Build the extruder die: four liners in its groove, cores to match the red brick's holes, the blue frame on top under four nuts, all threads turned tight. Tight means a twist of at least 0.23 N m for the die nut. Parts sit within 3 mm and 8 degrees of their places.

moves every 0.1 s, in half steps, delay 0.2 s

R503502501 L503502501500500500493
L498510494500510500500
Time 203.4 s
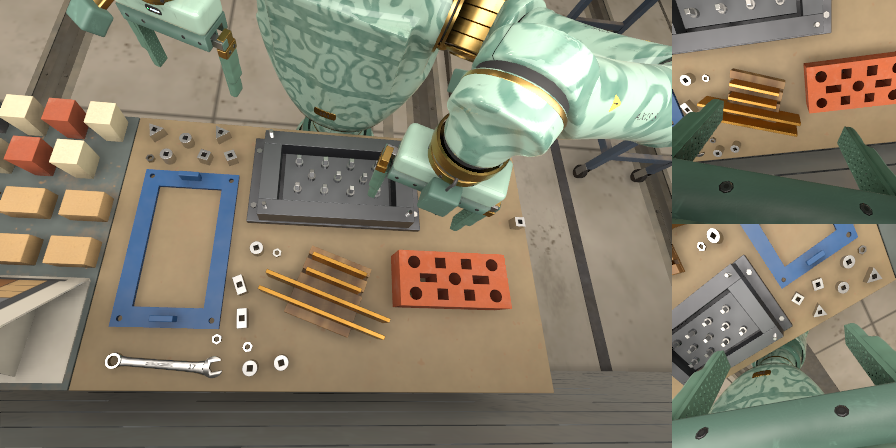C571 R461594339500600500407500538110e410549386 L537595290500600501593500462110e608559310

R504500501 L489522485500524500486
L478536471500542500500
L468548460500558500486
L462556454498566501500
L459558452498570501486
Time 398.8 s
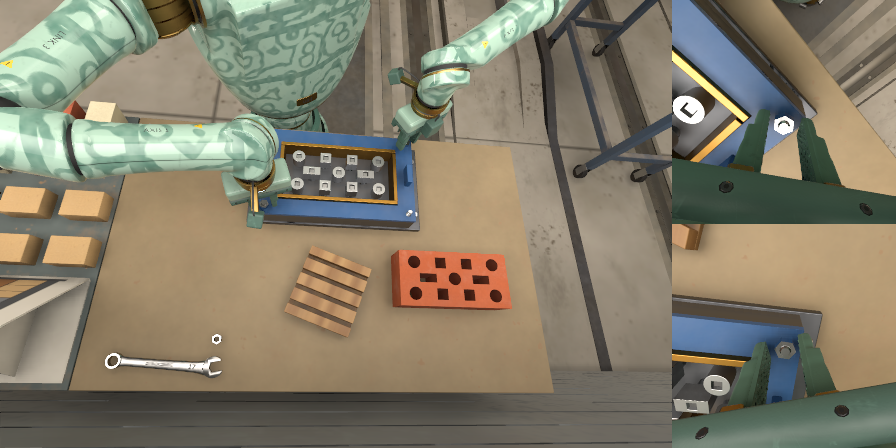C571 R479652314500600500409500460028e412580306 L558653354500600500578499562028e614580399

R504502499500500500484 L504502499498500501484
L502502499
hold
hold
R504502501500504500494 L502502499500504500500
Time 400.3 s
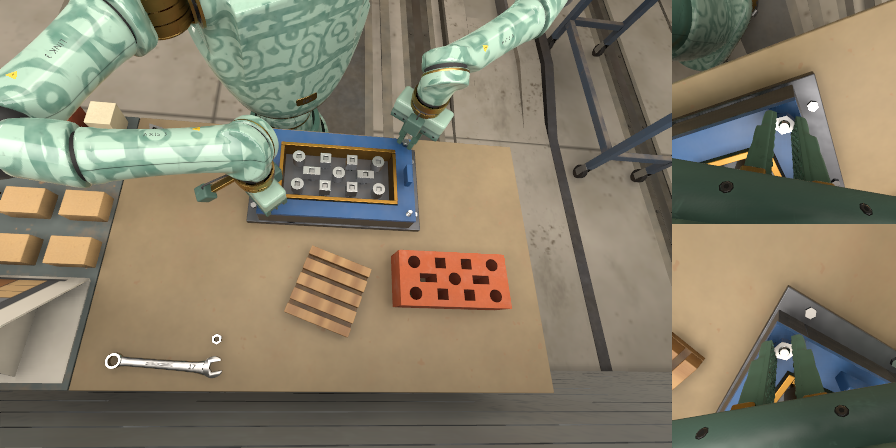C571 R479653313500600501450499587016e411587305 L558653354500600500570500428016e616592401

R508502499498608501500 L506502500499606498500
R508502498499608498500e476512510 L506502498499606498500
R508502498499608498500 L508502498499606498500
R508502498498608501500 L508502498500608500500
R508502498498610501500 L508502498499608498500e489526487
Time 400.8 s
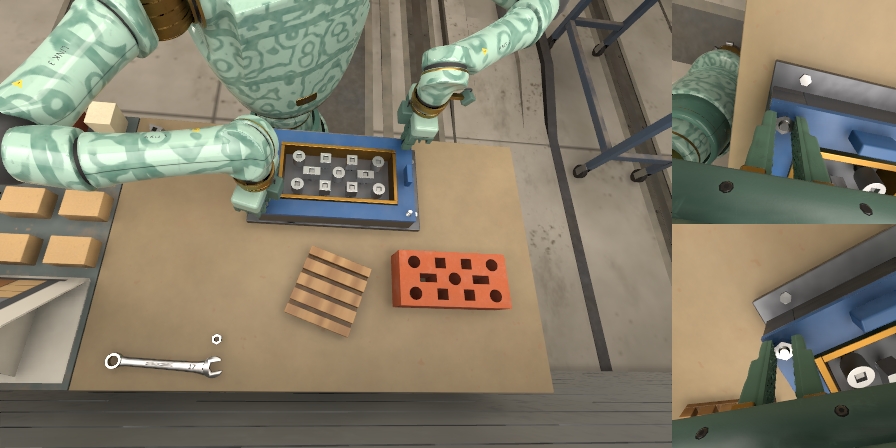C571 R479653314500600501546500589016e410590305 L558653354500600500477500403016e616599401

R508502498498610501500 L508502498499606498500e489528485
R507502496498608501500 L508502498499606498500
R507502496498608501500 L507502496499606498500
R505502496498610501500 L507502496500606500500
R505502496498610501500 L507502496500608500500
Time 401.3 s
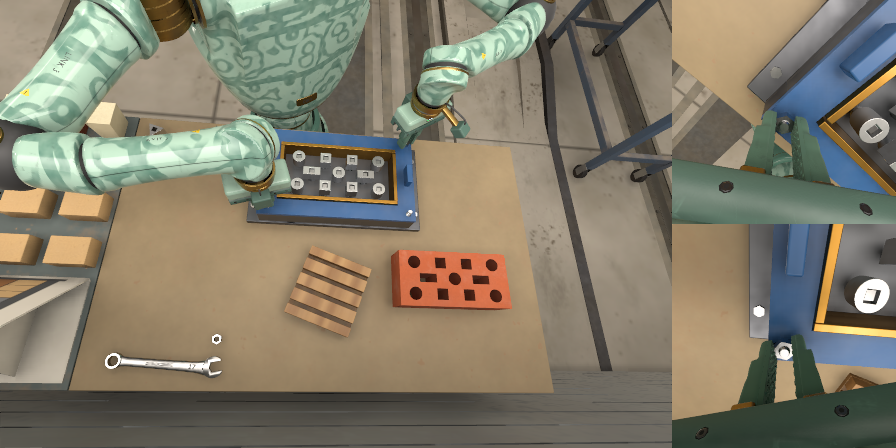C571 R479653314500600501600500508016e410595305 L558653354500600501405500468016e615607402

R505502496498608501500 L507502496497608499500
R505502496498608501500 L507502496497606499500e483530487
R503502497498608501500 L505502496499606498500
R503502497498608501500 L505502496500606500500
R503502497498608501500 L505502496500606500500
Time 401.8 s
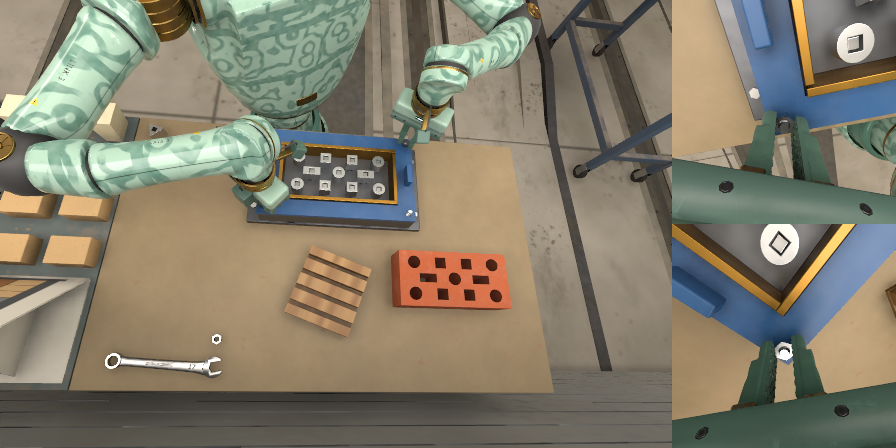C571 R479653314500600500560500420016e410601306 L558653354500600501422499563016e613616402

R503502497500604500500e480512511 L505502496498604501500
R501502497500572500500 L505502496498572501500
hold
R502502499 L505502496499504498500
R502502499501500502500
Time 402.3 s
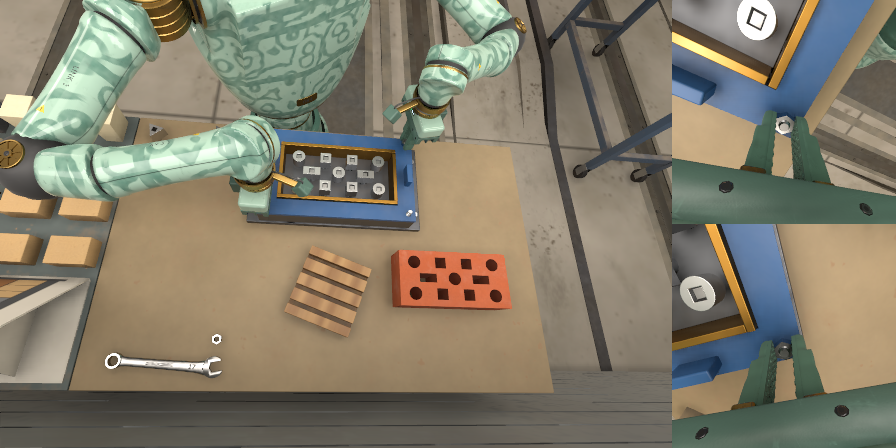C571 R479653314500600500492500400016e410604306 L558653354499600501483499599016e611622402

hold
L504504499500500500500
hold
hold
hold
L504504499500500500500
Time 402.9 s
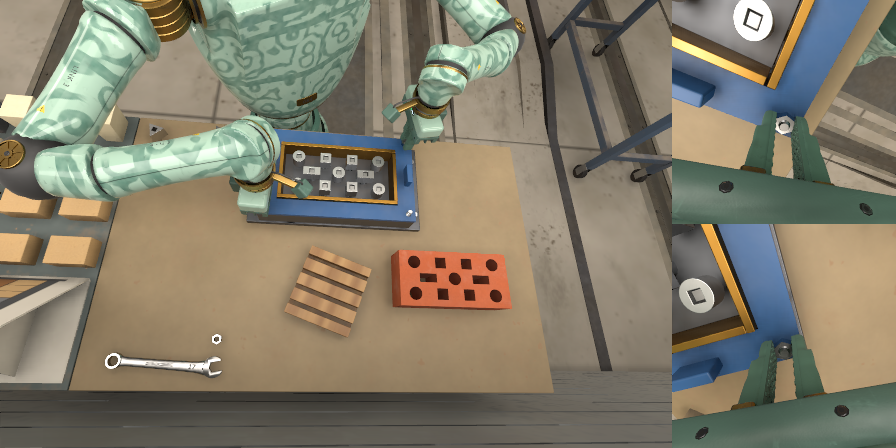C571 R479653314500600500491500400016e410604306 L558653354500600501484499599016e610622402

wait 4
R502502499501500502512 L504504499500500500512
hold
hold
hold
R504502499500480500500 L502502499500482500500
R504502499500438500500 L503502497498448501500
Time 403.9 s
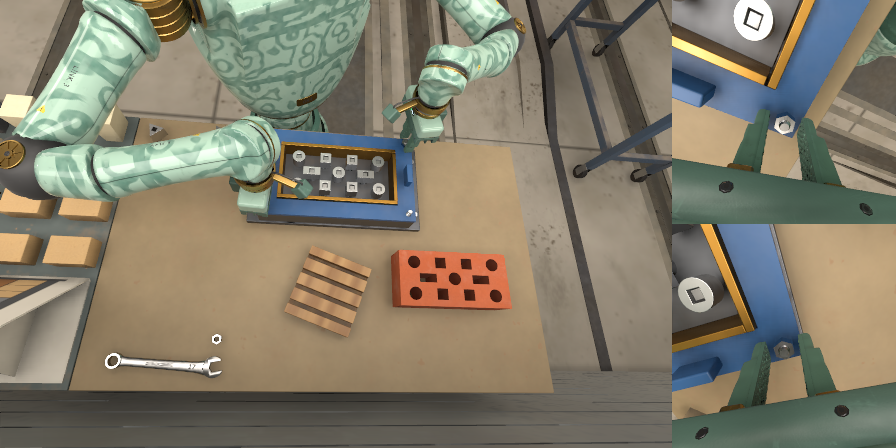C571 R479653314500600500491500400028e410604306 L558653354500600501484499599028e610622402

R504502499500404500500 L503502497498424501500
R504502499500394500500 L504502499501416502500
R502502499500394500500 L504502499501414502500e503470484
R502502499502392499500 L504504499500414500500
R504500499500392500500 L502504499500416500500
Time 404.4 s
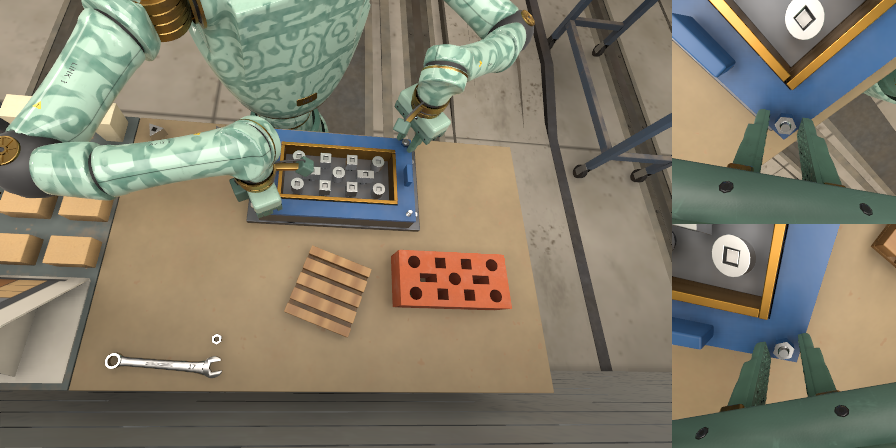C571 R479653313500600500558500419028e410600306 L558653354500600500433500574028e613616402

R504500499500394500500 L502502499501416502500
R504502499500394500500 L504502499499416503500
R504502499500394500500 L504502499498416501500
R504502499500392500500e480478509 L502502499500414500500e499472484
R504502499500392500500 L504502499501414502500
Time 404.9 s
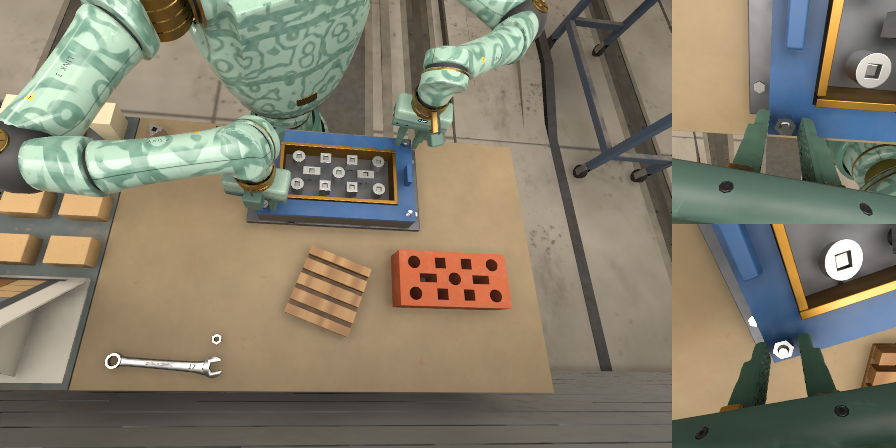C571 R479653313500600500600500506028e410596305 L558653354500600500400500503028e615608402

R504500499502394499500 L504504499501416502500
R504500499503394501500 L504504501500416500500
R502502499500394500500 L502502499500414500500
R502502499500394500500 L502502499501414502500
R504502499500394500500 L502502499501416502500
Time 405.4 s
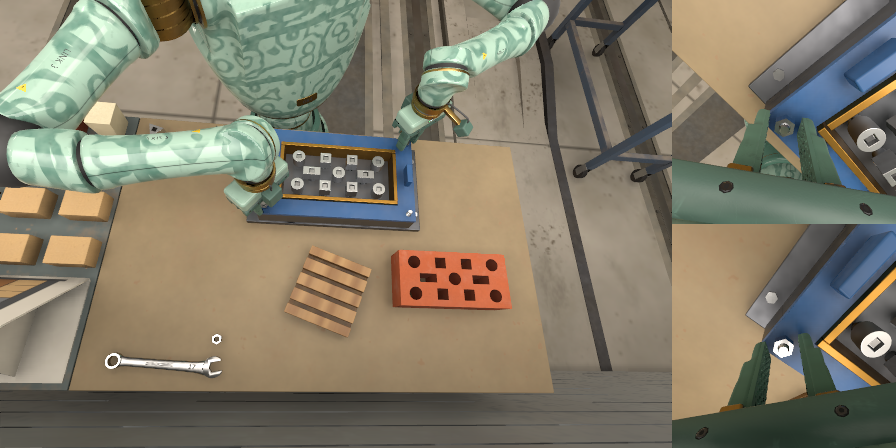C571 R479653313500600500548500588028e410591305 L559653354500600500429500430028e616602401

R504502499500392500500 L504502499500416500500e494476483
R504502499500392500500e484480509 L504502499500414500500
R504502499500394500500 L502504499501414502500
R504500499500394500500 L502504499501416502500
R502502499501394502500 L504502499500416500500
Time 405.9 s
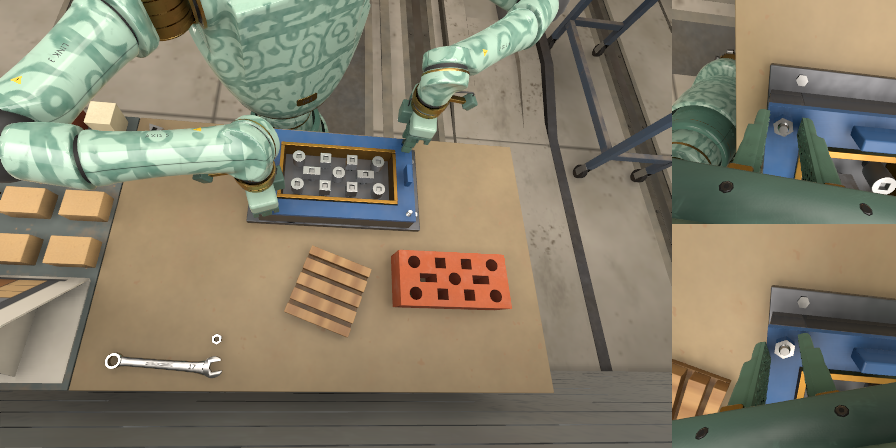C571 R479653313500600500451500587028e411586305 L559653354500600500501500400028e616596401

R502502499501394502500 L504502499500416500500
R504502499502392499500 L502502499500414500500
R504500499502392499500 L502502499501414502500
R504502499500394500500 L502502499501416502500
R504502499500414500500 L504502499500432500500
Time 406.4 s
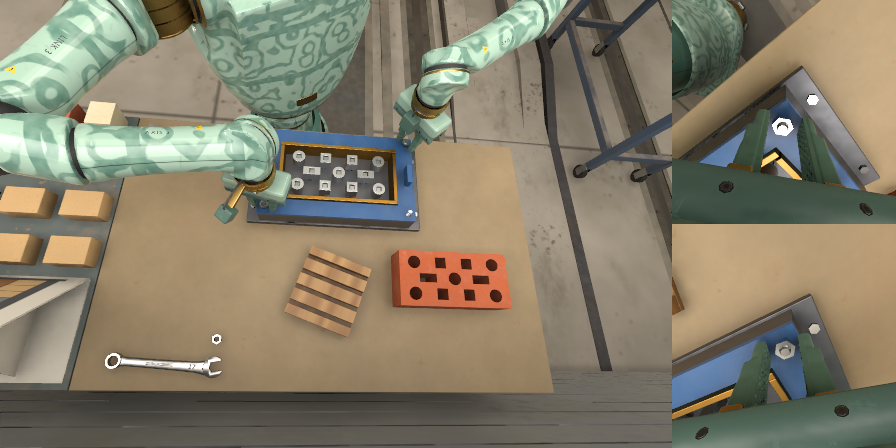C571 R479653314500600500400500506028e411582306 L558653354500600500573500432028e616589400

R504502499501456502500 L504502499500464500500
hold
hold
R502502499500500500484 L504504499500502500484
hold
